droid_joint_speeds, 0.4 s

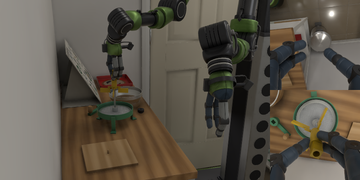R joints -39 41 53 -39 -106 -75, 583 103 214, 0 0 -100, -30 96 0, 11, tips 0 -15 145, 12 11 146, -12 14 146. L joints 48 9 101 -21 -76 -149, 383 611 209, 0 0 -100, 17 99 0, 30, tips 0 24 146, 12 -23 147, -12 -23 147. Torso joints 774. Base. Camera 737 1267 569, -19 -92 -34, -98 20 -1

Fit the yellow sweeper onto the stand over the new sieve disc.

[0.00, 0.01, -0.14, 0.02, 0.10, 0.08, 1.00, 0.000, 0.000, 0.000, 0.000, 0.000, 0.000, 0.000, 0.000, 0.000, 0.00, 0.00, 0.00, 0.00, 0.00, 0.00, 0.76, 0.000, 0.000, 0.000, 0.000, 0.000, 0.000, 0.000, 0.000, 0.000, 0.000, 0.000, 0.000, 0.000]
